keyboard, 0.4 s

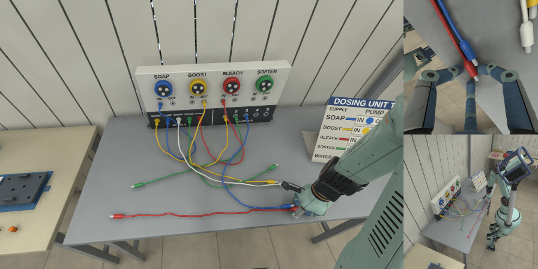R 350 658 223, 1 100 1, 82 -1 58, 30, tips 0 -23 147, 20 11 147, -20 11 147. Base. Head -6 49. Camera 676, 0 75 66, 100 0 0

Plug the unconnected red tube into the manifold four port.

> f2 x9 thumb 0 5 0 index -5 -3 0 middle 4 -3 0
